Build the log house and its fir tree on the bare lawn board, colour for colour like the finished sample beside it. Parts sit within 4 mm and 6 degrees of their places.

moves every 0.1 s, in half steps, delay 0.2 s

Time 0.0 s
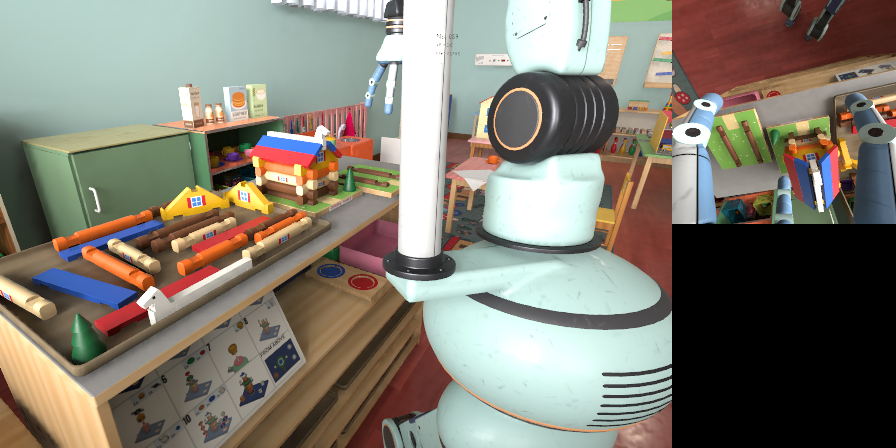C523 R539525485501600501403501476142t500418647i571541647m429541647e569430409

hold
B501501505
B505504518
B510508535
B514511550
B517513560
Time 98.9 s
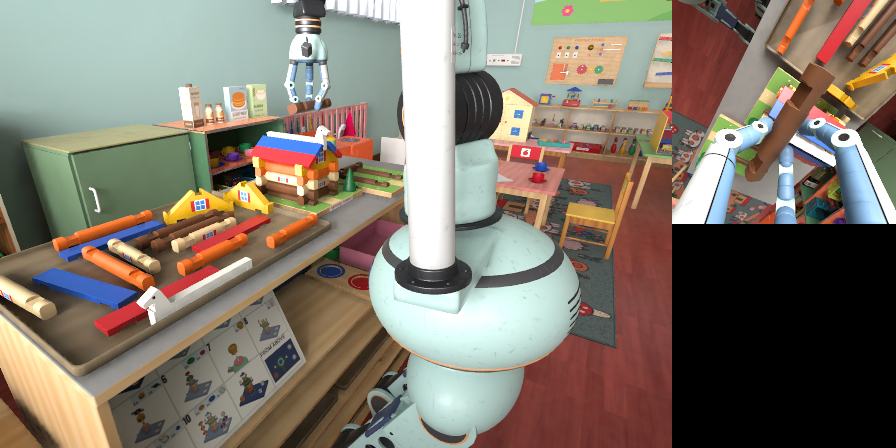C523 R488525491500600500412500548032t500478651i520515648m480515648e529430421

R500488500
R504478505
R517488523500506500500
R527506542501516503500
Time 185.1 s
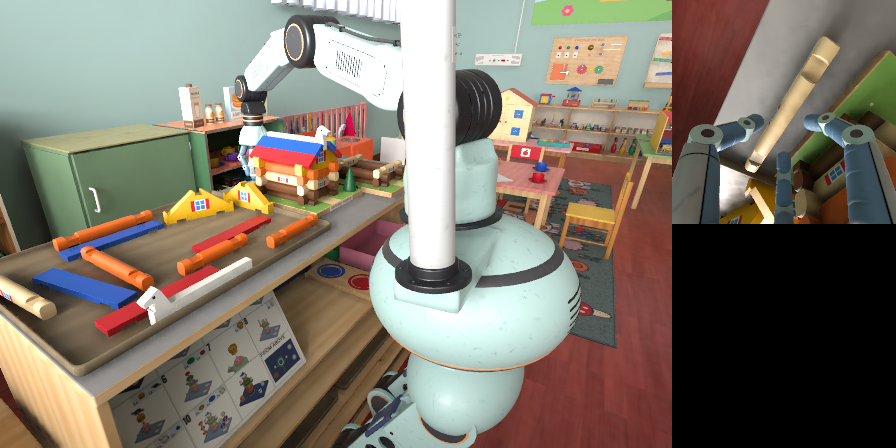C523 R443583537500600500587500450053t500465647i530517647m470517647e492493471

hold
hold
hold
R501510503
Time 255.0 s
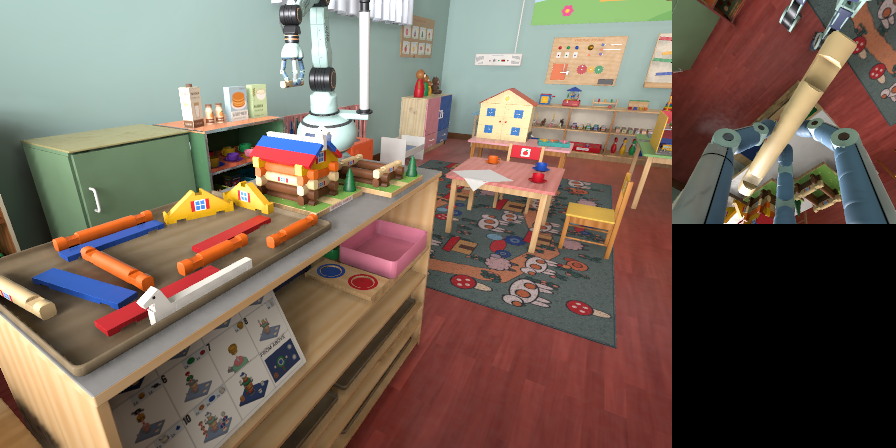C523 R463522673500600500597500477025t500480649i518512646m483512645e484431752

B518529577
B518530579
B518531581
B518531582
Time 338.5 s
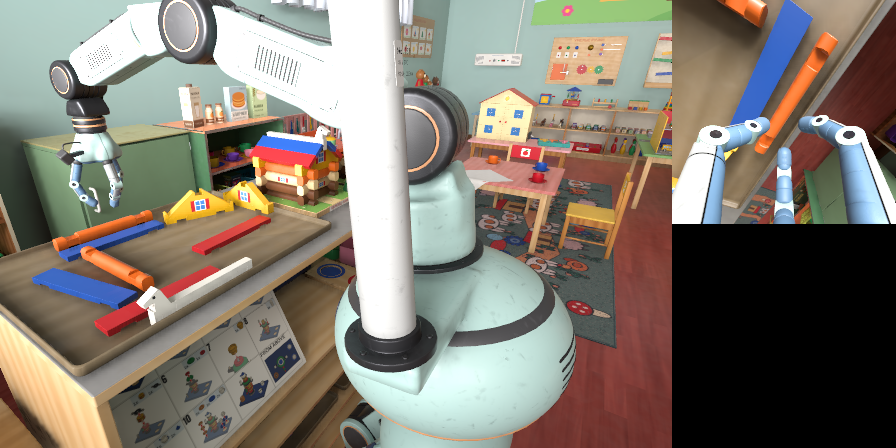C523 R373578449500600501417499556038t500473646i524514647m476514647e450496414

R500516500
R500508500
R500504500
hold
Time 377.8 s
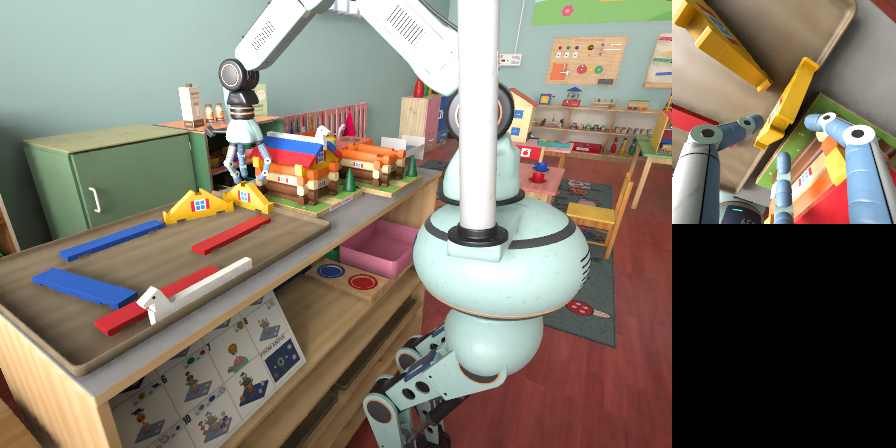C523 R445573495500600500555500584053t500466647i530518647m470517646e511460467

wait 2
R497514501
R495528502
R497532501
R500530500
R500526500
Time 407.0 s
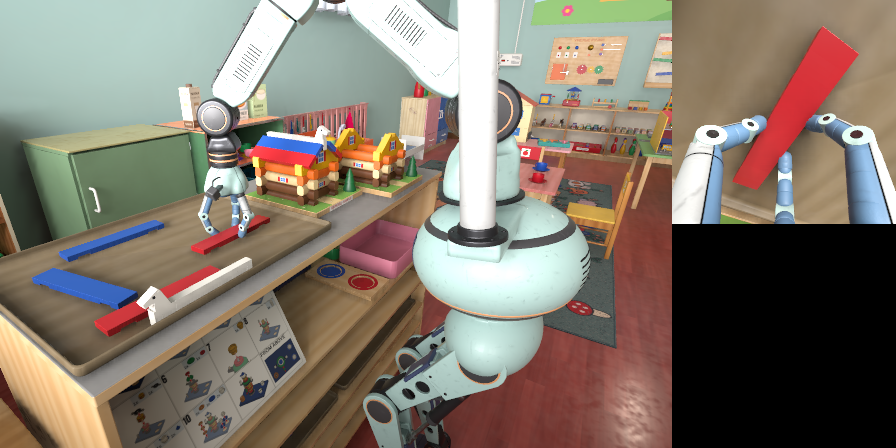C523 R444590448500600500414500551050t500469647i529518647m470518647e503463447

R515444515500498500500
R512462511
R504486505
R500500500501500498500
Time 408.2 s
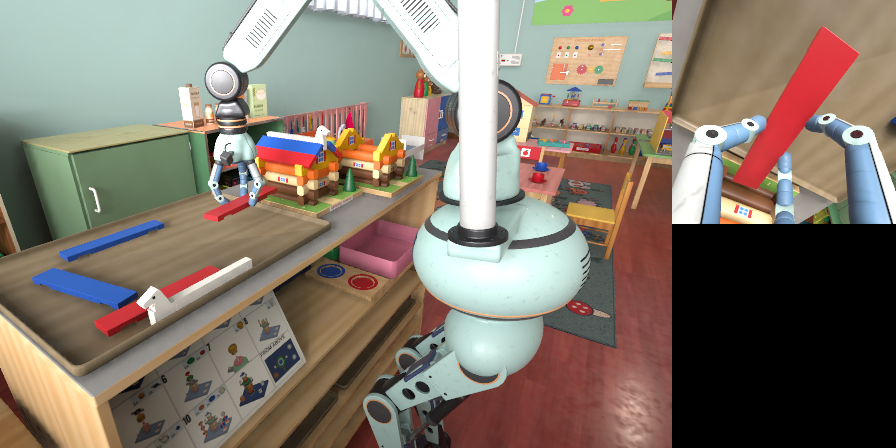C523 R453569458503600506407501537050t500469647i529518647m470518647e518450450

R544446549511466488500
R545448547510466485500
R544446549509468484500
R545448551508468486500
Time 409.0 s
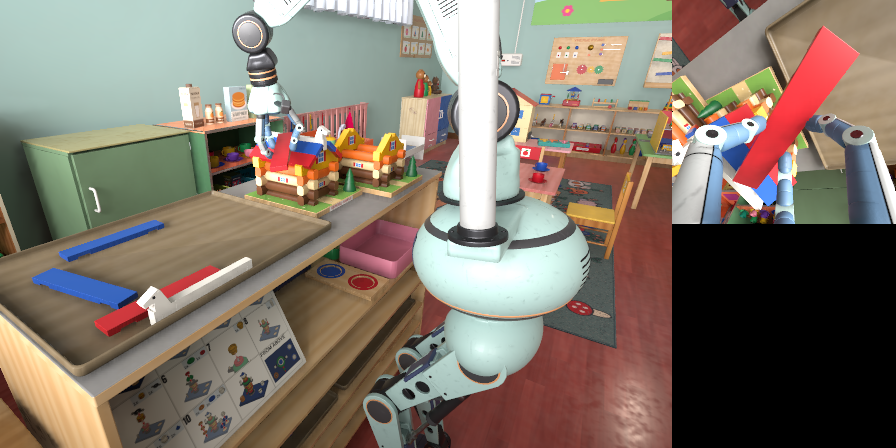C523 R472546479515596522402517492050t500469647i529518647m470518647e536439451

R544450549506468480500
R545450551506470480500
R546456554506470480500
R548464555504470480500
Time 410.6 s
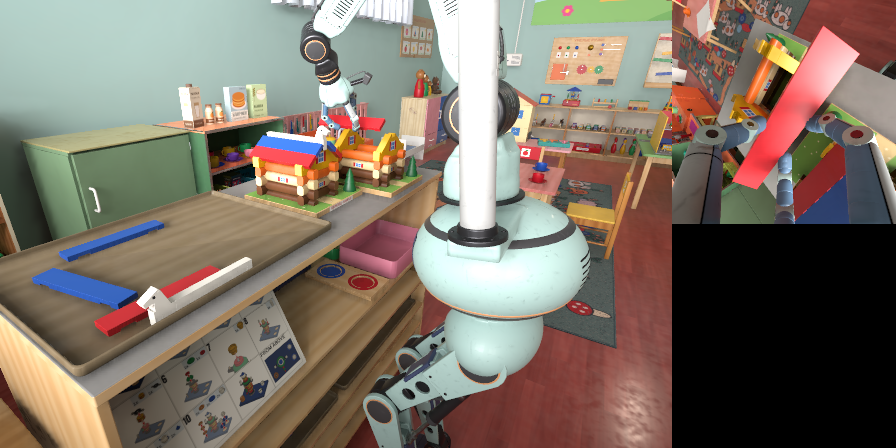C523 R515545533534580550457561433050t500469647i529518647m470518647e543438461

R515536522
R509522514
R503512506
R503506504
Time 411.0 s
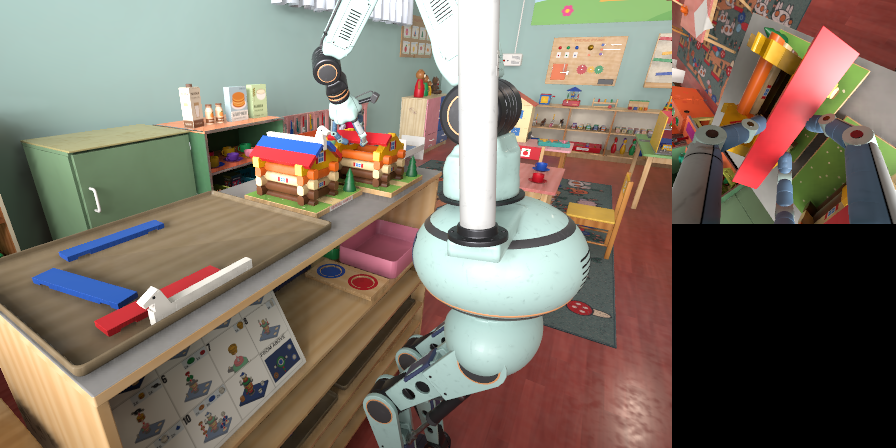C523 R520555540534579550457561433050t500469647i529518647m470518647e540441467

R501504503
hold
hold
hold
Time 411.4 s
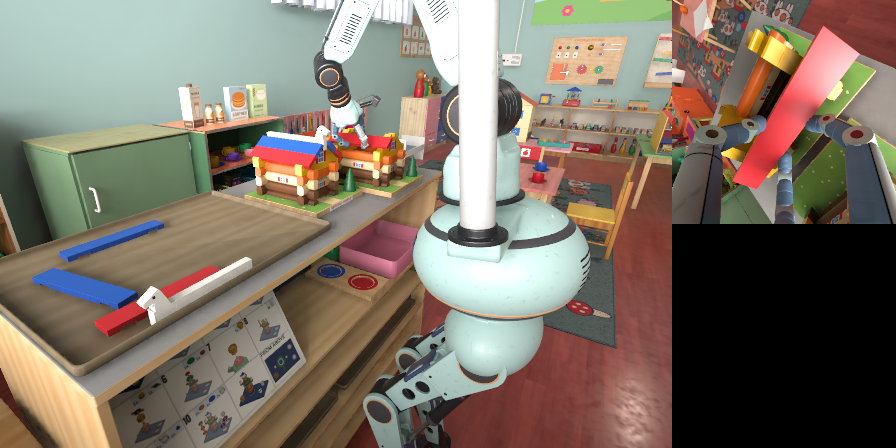C523 R520557540534579550457561434050t500469647i529518647m470518647e539442468

hold
R498506504502500501500
R496512507
R498512508502498501500
R502508505
R505506503
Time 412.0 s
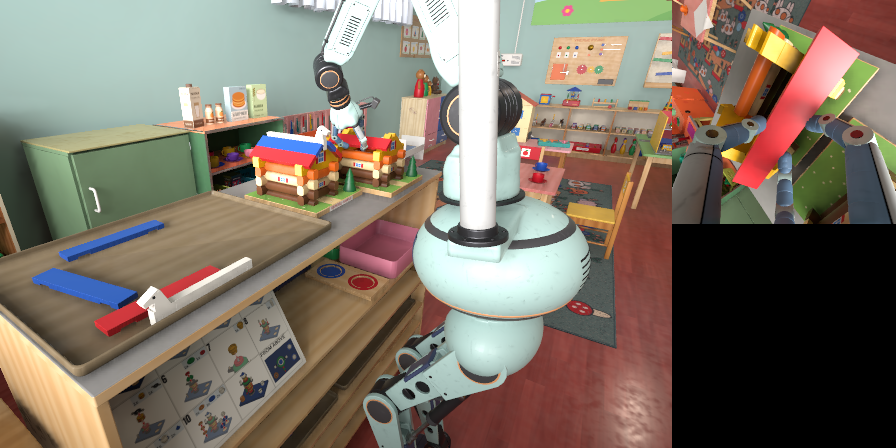C523 R519558541534579551456561434050t500469647i529518647m470518647e538443469

R503504504
R500504504
R501504503
hold
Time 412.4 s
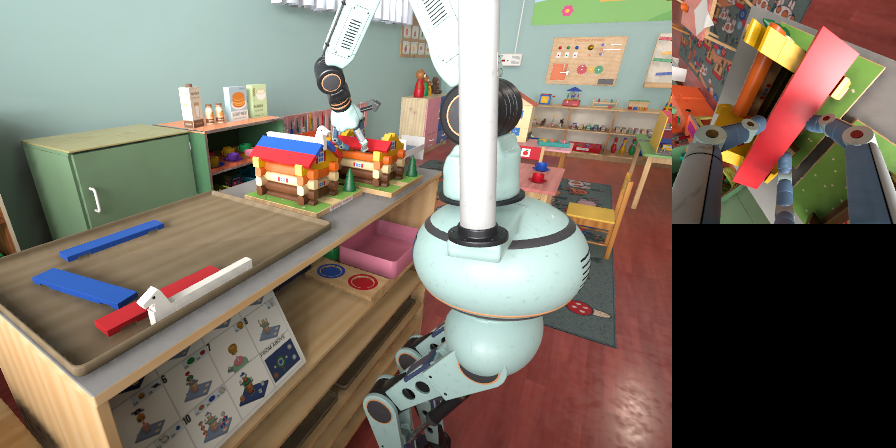C523 R520560542533579551457561434050t500469647i529518647m470518647e538443470

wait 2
Rt500501500i500499500m500499500
Rt500501500i499500500m501500500
Rt500498500i502501500m498501500
Rt500497500i504501500m496501500
Rt500490500i508503500m492503500
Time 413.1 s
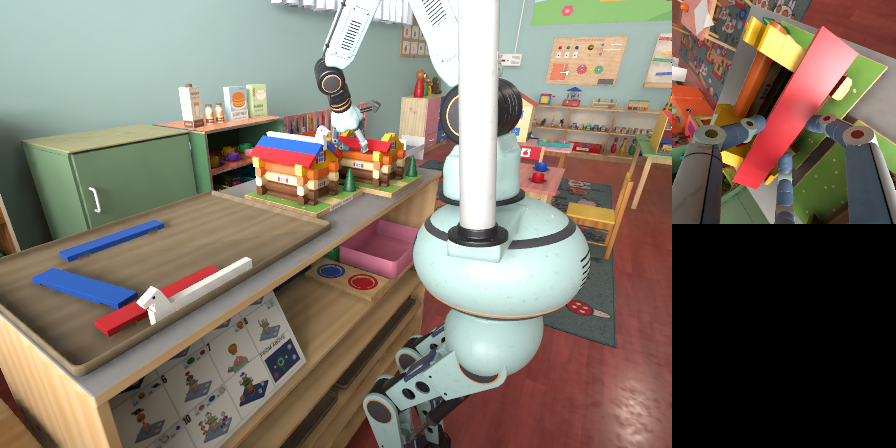C523 R520560543533579552457561434054t500467647i530520647m470520647e538443470

Rt500490499i509503500m492502499
Rt500494499i505502500m496501499
Ri502500500
R498502499t500501500
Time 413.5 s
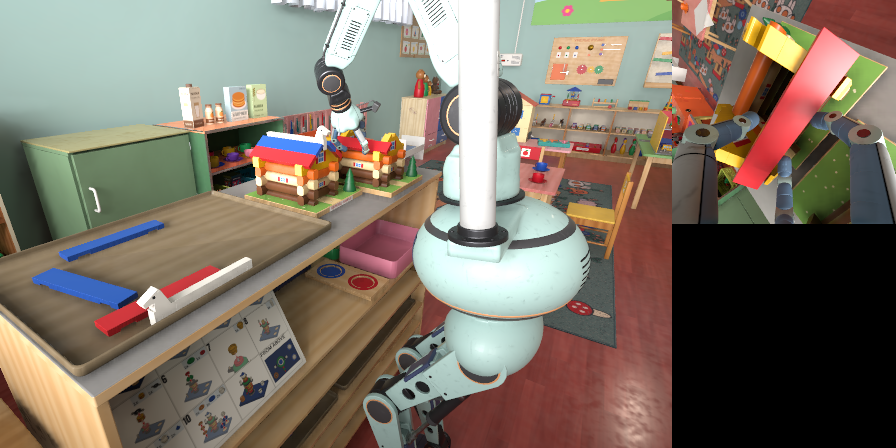C523 R520560543533579552457561434070t500458647i537522647m463522647e538443470

R497502496
R497494494
R493484487i499499500m501499500
R486468479i498499500
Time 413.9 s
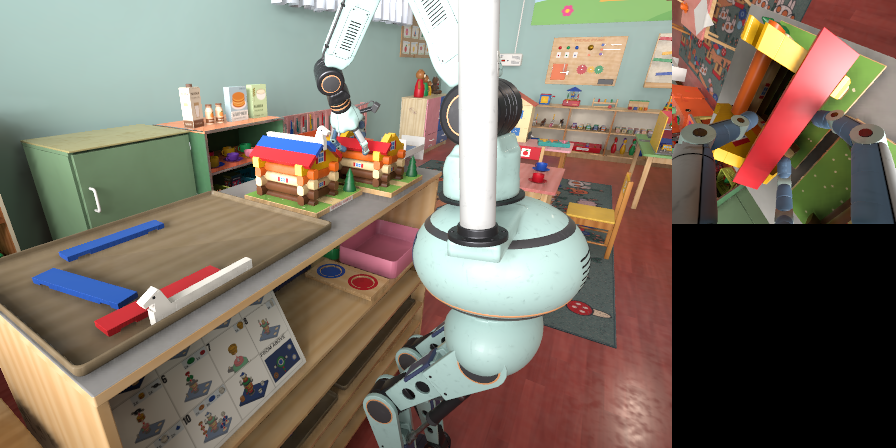C523 R520560542533579552457561434069t500459647i538522647m463522646e538443470

R477450467
R470436454m501499500
R466430445i499499500
R463430439496498498500
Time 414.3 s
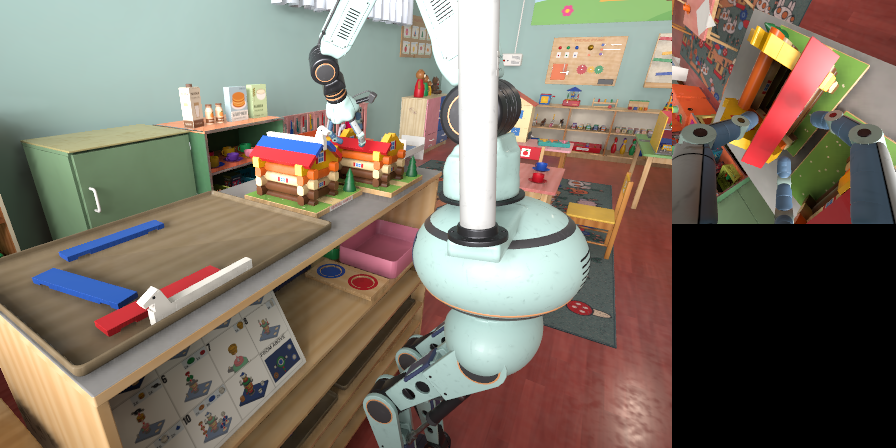C523 R515549535533579552457561434067t500459647i536521647m464521647e542439462

R457430432492494498500
R457438429490490497500
R454444425487484495500
R453454422483480493500
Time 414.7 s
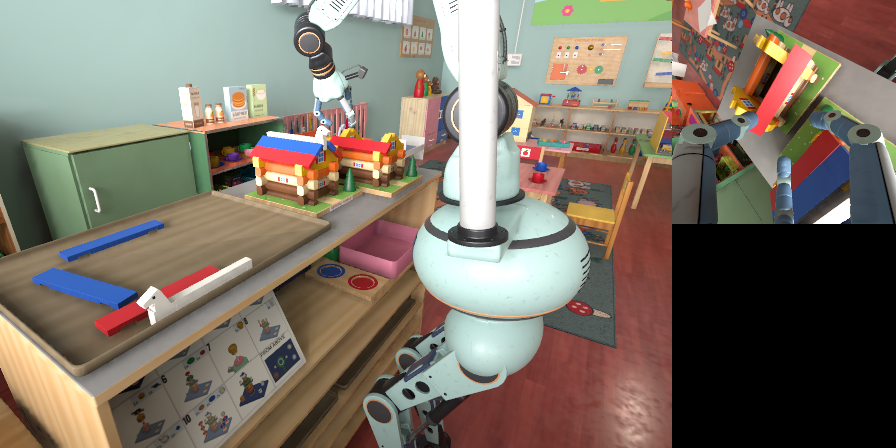C523 R506534520532581550460559430066t500459647i536521647m464521647e549434453

R452464417480478494500
R452478413479476493500
R450494412479474493500
R451510410480474494500
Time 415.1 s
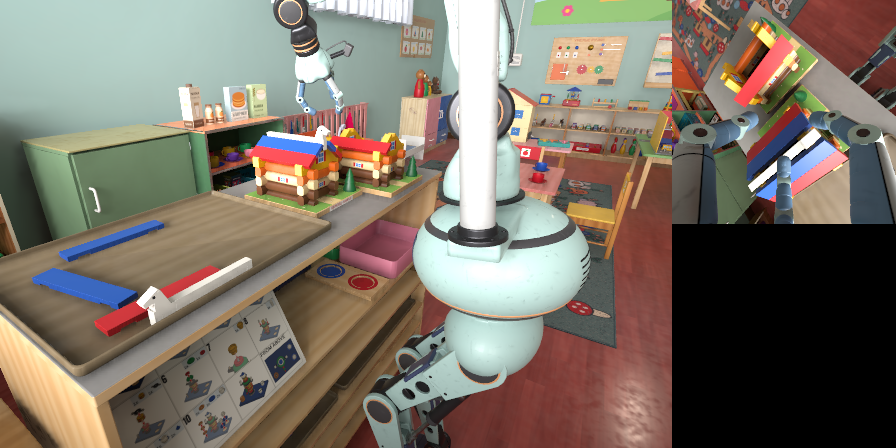C523 R494526499527586543478549416066t500459647i536520647m464521647e552433449

R453524411480474494500
R454534412480474496500
R453540414481474497500
R455542415481472497500
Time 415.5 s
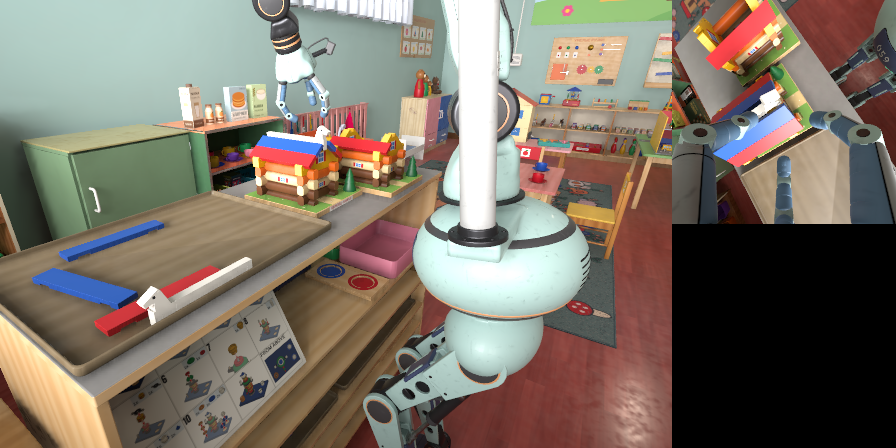C523 R485531481524590537495539408066t500459647i536520647m464521647e547434448

R455542415480472498500
R455542415482472499500
R455542415482472499500
R455542415482472499500
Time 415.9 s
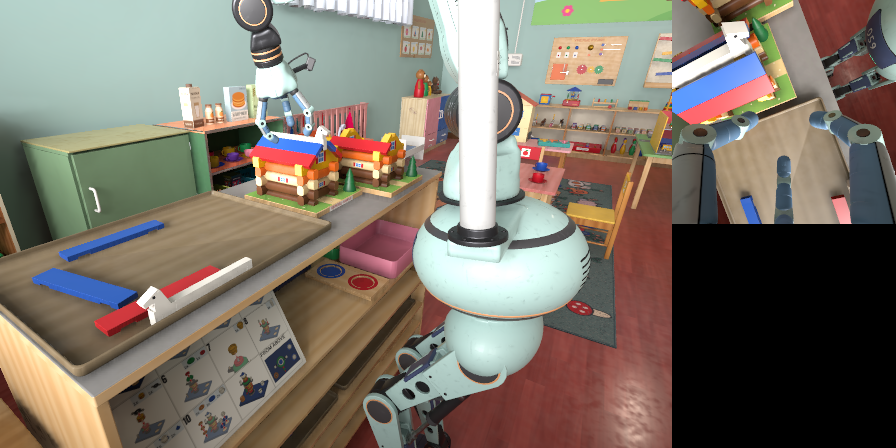C523 R475539462519594530516527405066t500459647i536520647m464521647e539437445

R457542415484472500500
R457542415483472502500
R455544415483470502500
R455542415485470503500
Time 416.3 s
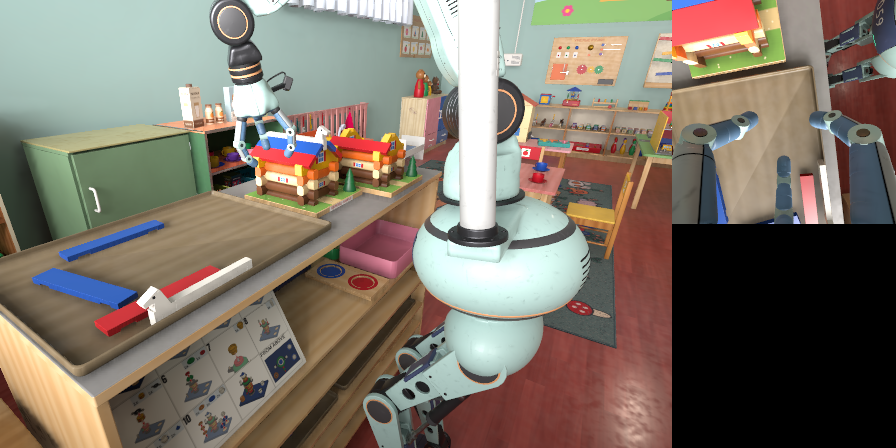C523 R465550440513597521539514409066t500459647i536520647m464521647e530441441

R457542415485472503500
R455542415486472504500
R455542415486470504500
R455542415486470504500
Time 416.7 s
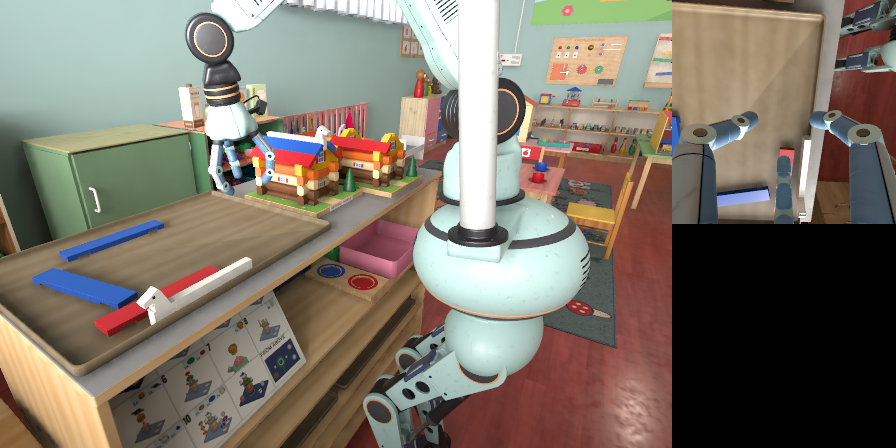C523 R456557424508599514556507417066t500459647i536520647m464521647e520447434

R456542417486472506500
R456542417487472507500
R455544415487472507500
R455548415490476506500
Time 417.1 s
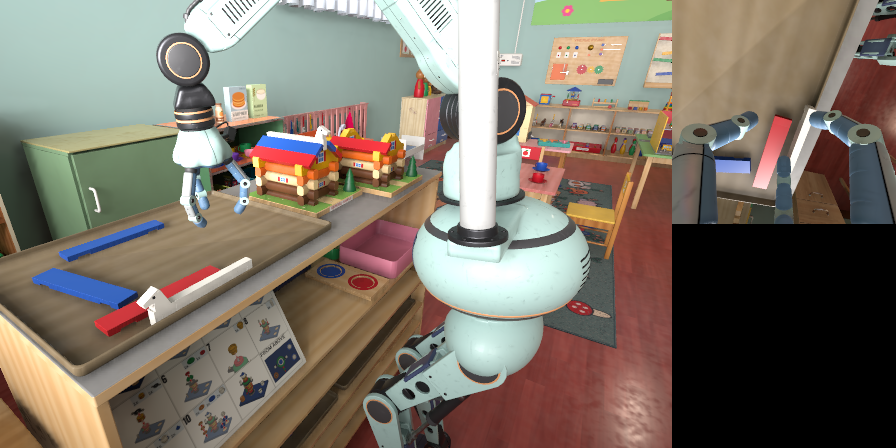C523 R446566405503600506573502431066t500459647i536520647m464521647e511455427

R458550418493484505500
R463548430495490504500
R471546444496494503500
R481540464
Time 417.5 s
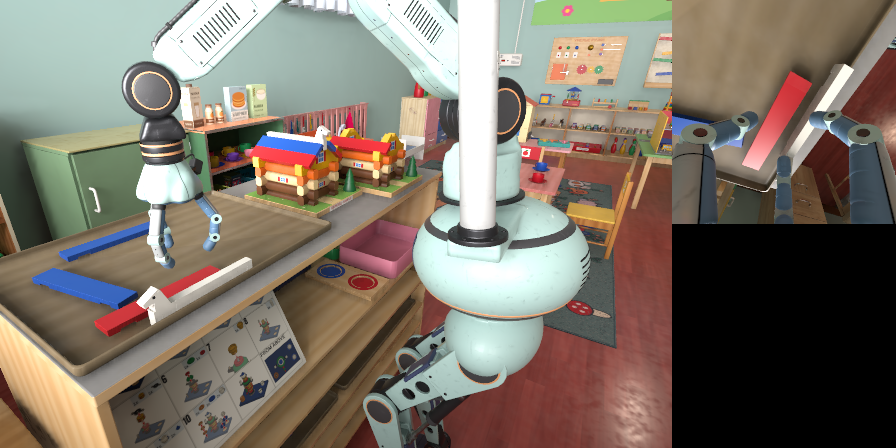C523 R437577387500600502581501442066t500459647i536520647m464521647e503466417

R491530484
R497518496
R500510500
hold
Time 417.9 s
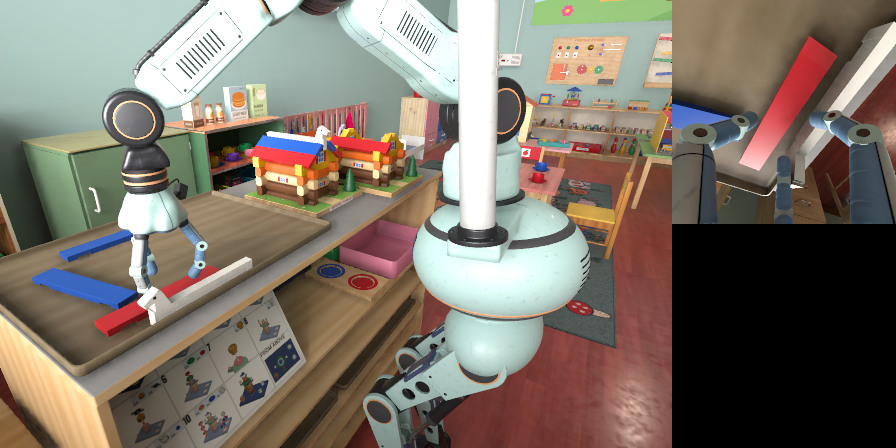C523 R435584382500600500582501443066t500459647i536520647m464520647e500472414

R499504502
hold
hold
hold
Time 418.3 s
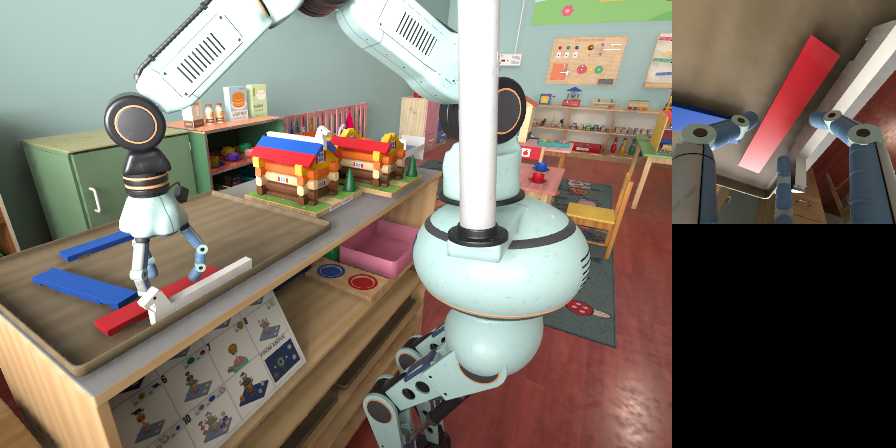C523 R435584382499600500582501443066t500459647i536520647m464520647e499472414

R500512500500498500500
R497522501
R497524501
R497518501
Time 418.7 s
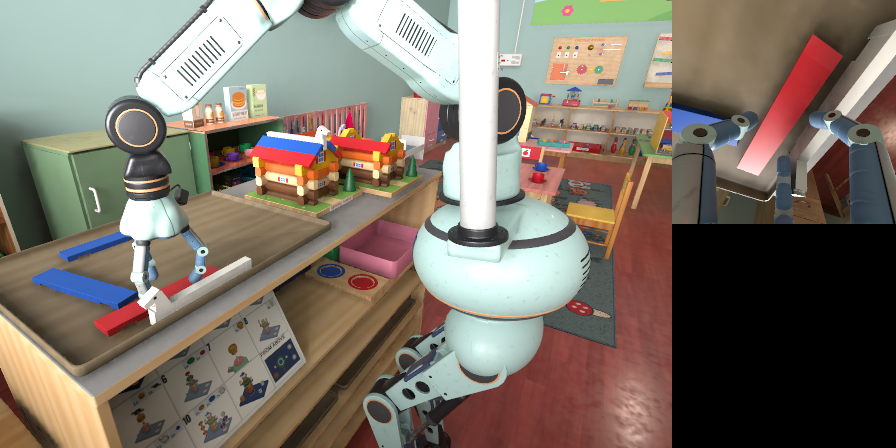C523 R434587382500600500582501443066t500459647i536520647m464520647e498474414

R496510503
R494504503
R493500505
R493500505
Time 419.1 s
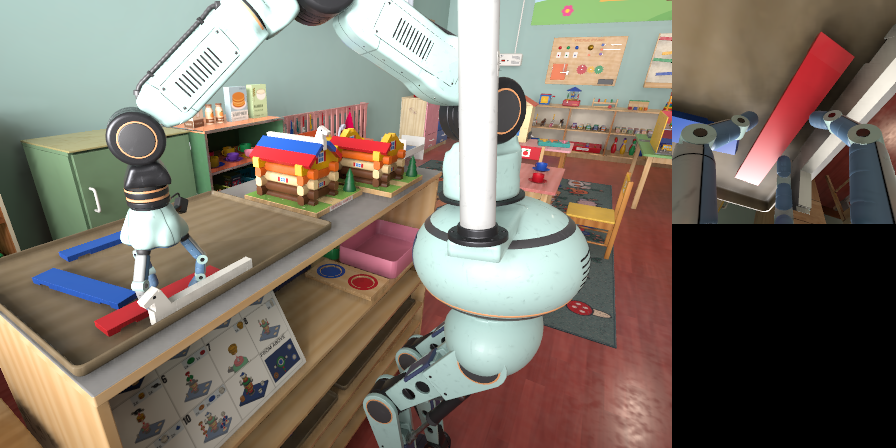C523 R433589383500600500582501443066t500459647i536520647m464520647e497475413

R493500505
R493500505
R495500504
hold
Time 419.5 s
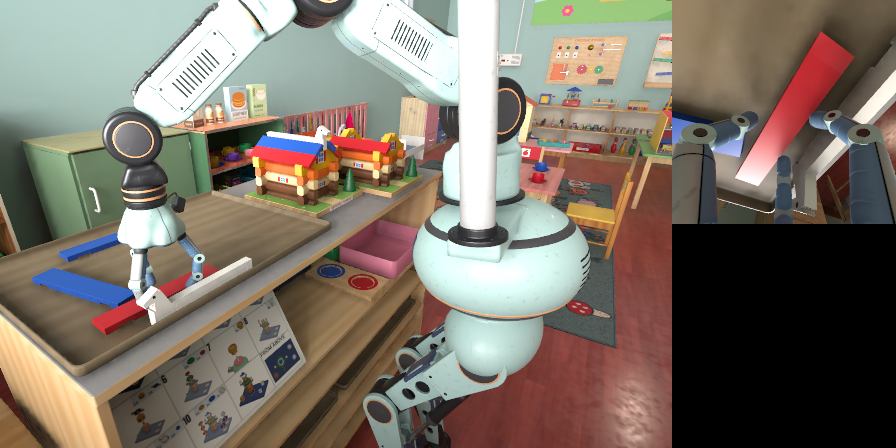C523 R432589384500600500582501443066t500459647i535520647m464520647e497476414

R500494500
R501486498
R505480496
R506478497
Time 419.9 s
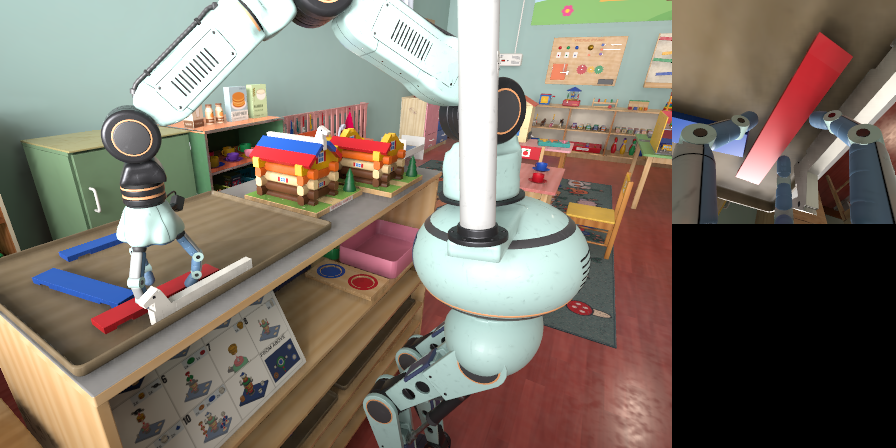C523 R432588384499600500582501443066t500459647i535520647m464520647e497475414

R504484497
R501492498
R501496498
hold
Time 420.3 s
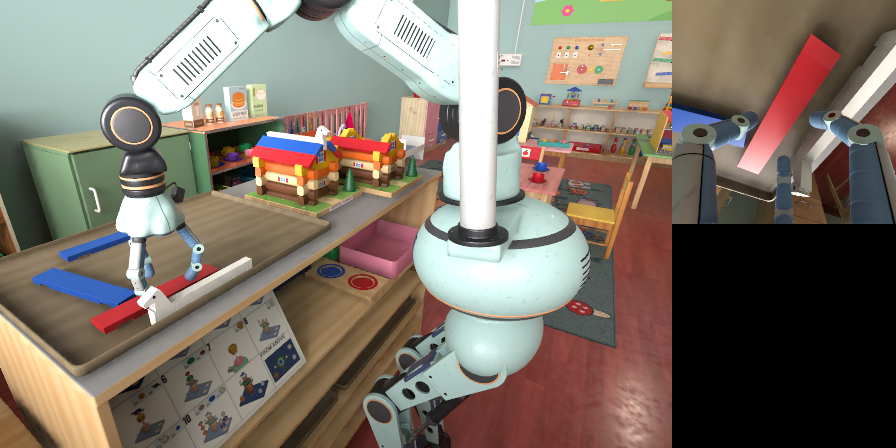C523 R433584383499600500582501443066t500459647i535520647m464520647e498473414

hold
hold
R498504499t500496500i504502500m496502500
R498508499
R497512496
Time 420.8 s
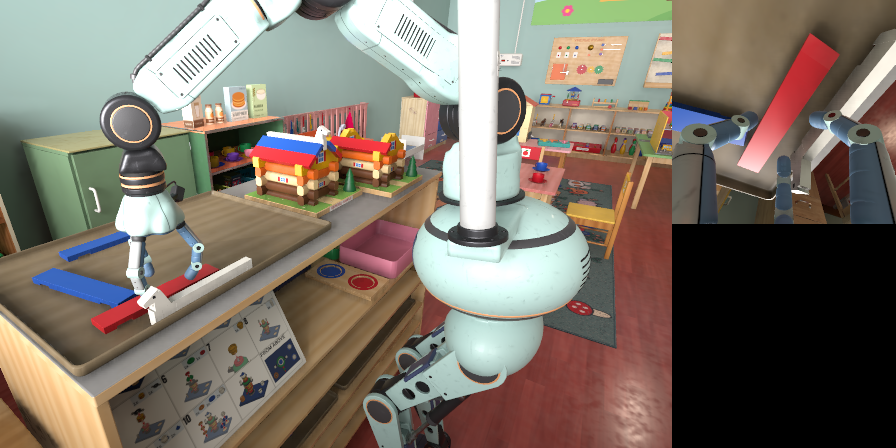C523 R433584383499600500582501443067t500458647i536521647m464521647e498473414

R497516496
R496518498i501501500
R498518499
R500516500
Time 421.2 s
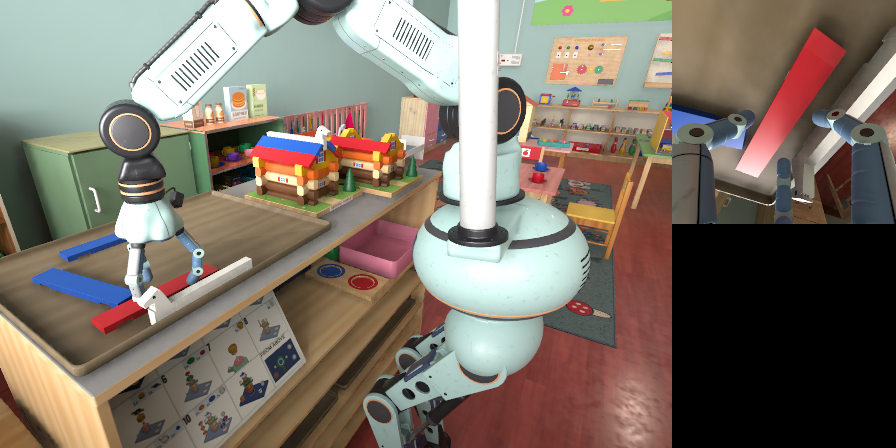C523 R432588382500600500582501443074t500455647i539522647m461522647e497476413

R500514500
R500514500
R500512500
R500508500
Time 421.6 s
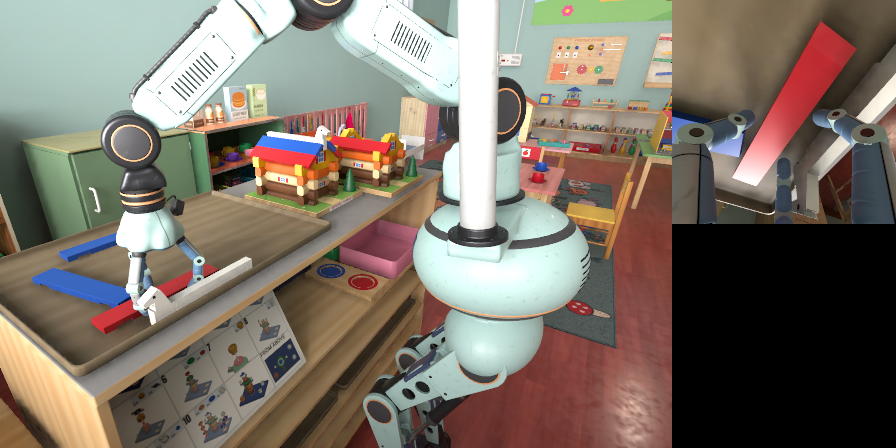C523 R432591382499600500582501443075t500455647i539523647m461522647e496477413

hold
hold
R502502501m500501500
R502498501
R500496500
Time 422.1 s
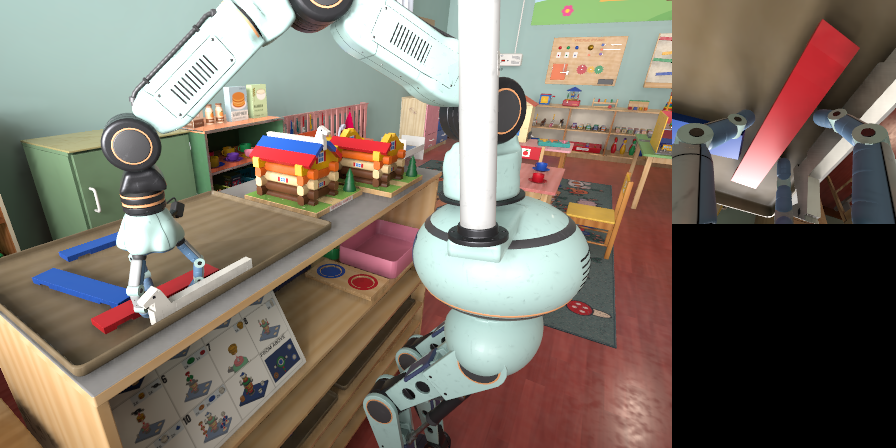C523 R432591382500600500582500443074t500455647i539523647m461523646e496478413

hold
hold
hold
Rt500517500i490494500m510494500
hold
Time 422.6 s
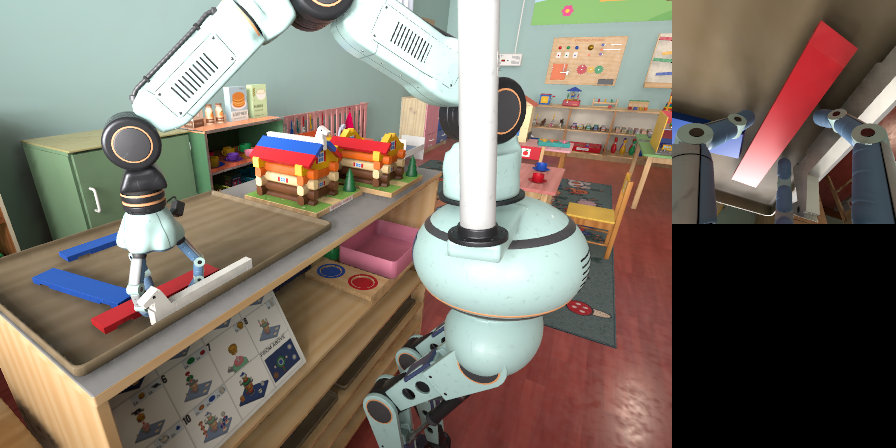C523 R432591382499600500582501443075t500455647i539523647m461523646e496477413

hold
Rt500506500i495497500m505497500
Rt500509499i494495499m506495500
Rt500512497i492493498m507492499
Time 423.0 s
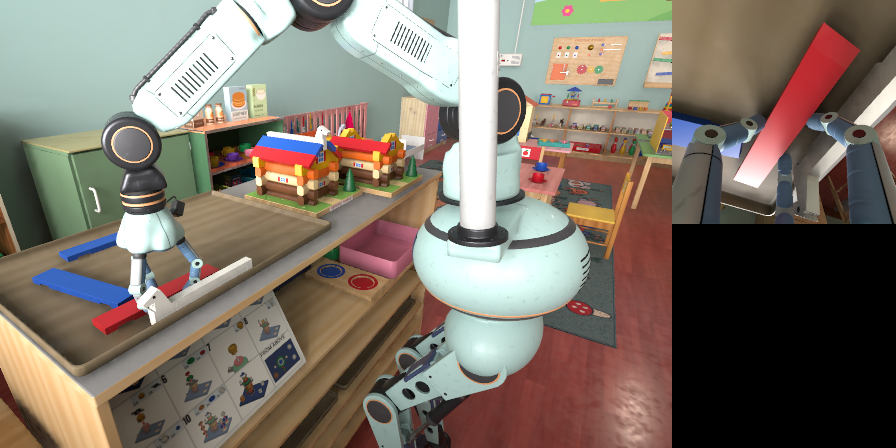C523 R432591382499600500582501443053t500469648i530519647m470519647e496477413

Rt500514496i491491498m507490499
Rt500516494i492489496m507488497
Rt500518493i493488496m506486496
Rt500520491i494486495m505485495
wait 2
R500488500
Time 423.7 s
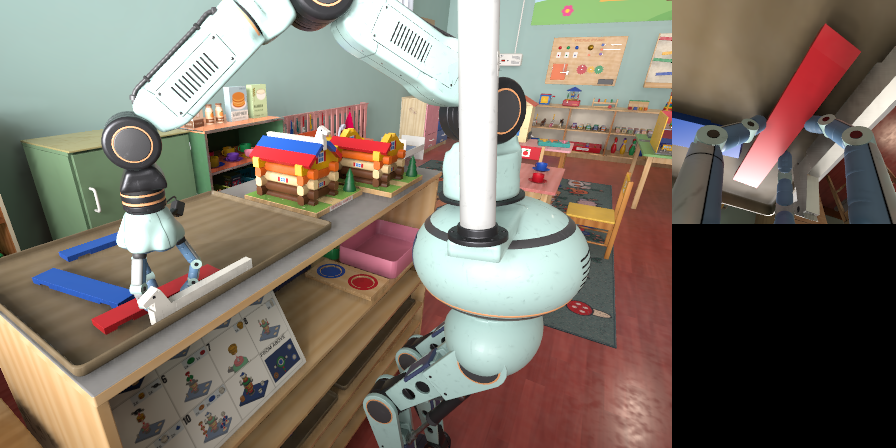C523 R432591382499600500582501443049t500469647i528518646m471518647e496477413

R500474500t500504500i502498501m500499500
R500454500t500506500i504497502
R500442500t500509499i506496502m499498501
R502460501t500513497i505494501m499496501
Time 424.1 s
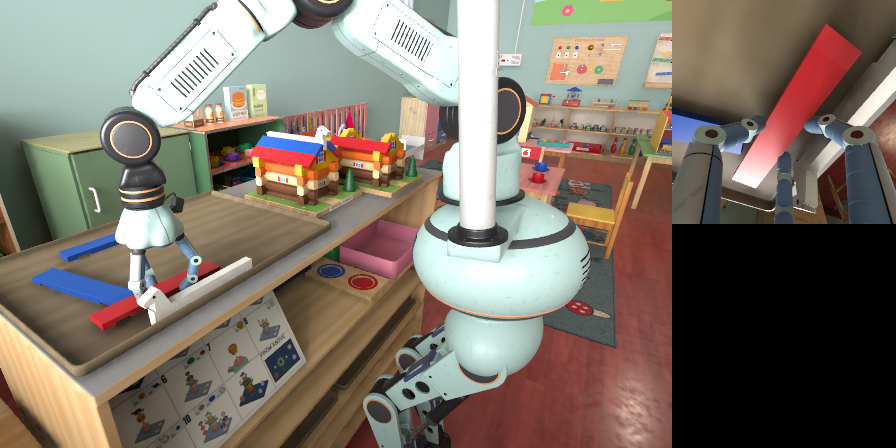C523 R432585382499600500582501443052t500468648i529519647m471519647e498474414

Rt500515495i503492500m499493500
Rt500517493i501490498m499491499
hold
R500494500
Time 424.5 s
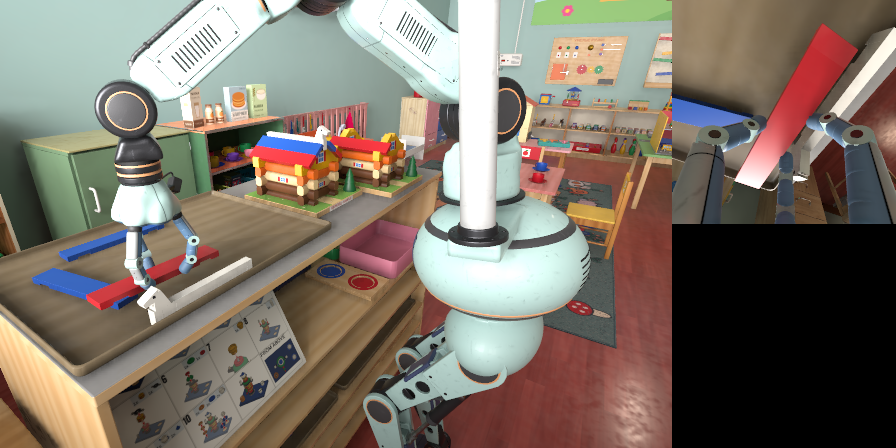C523 R432580382499600500582501443052t500470648i532519648m471520647e499471415

R501470503t500503499i496496498m500494499
R501444503t500504498i495495497m500492497
R503418506t500506498i493493497m499489497
R506402510t500510497i494491497m500488497
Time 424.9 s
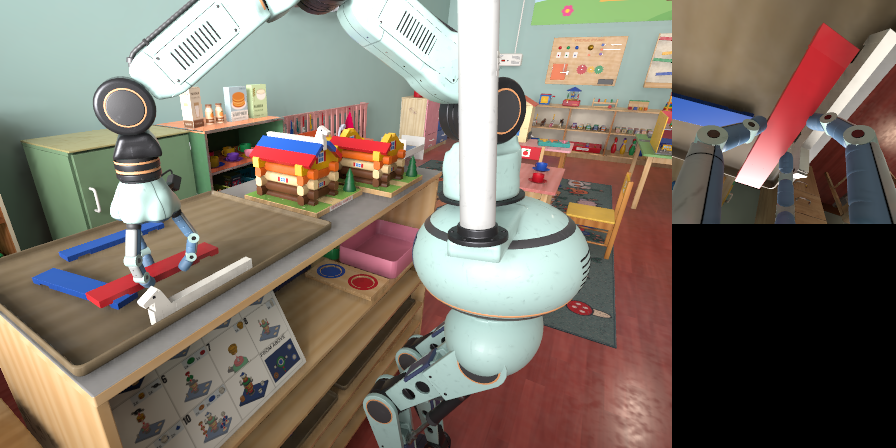C523 R432576383499600500582501443052t500469647i530519647m471519647e501468415

R510394515498504499500t500515496i495490498
R512392520497506501500t500519494i497489499m503492499
R515398526496510503500
R520400534495514502500
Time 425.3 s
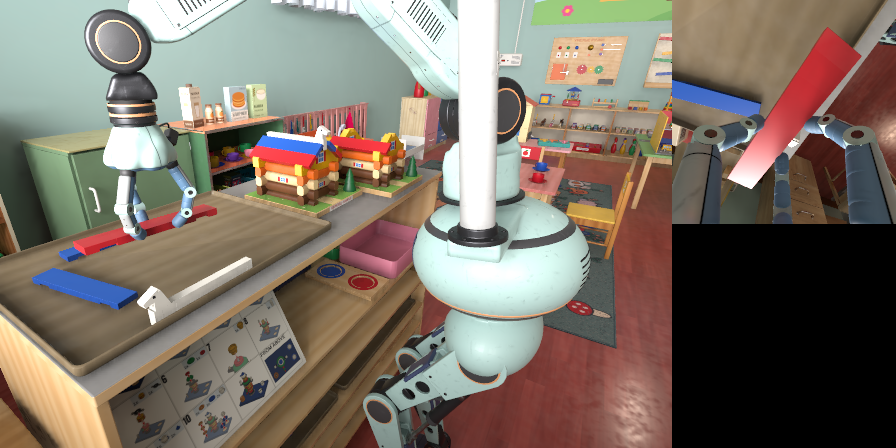C523 R434554385499600499581501442051t500467648i527518646m468515646e510458420

R526406544495516502500
R531416556494518503500
R540432569491522504500
R548450580492522502500
